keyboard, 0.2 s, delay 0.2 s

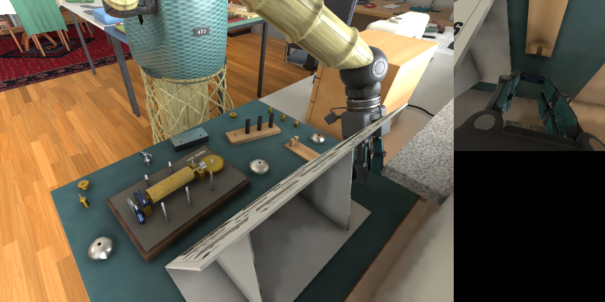R 322 410 406, 20 92 -35, 86 1 51, 44. Base. Camera 470, 0 65 76, 100 1 0

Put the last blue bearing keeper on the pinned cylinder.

> a3 r18 w8 x8
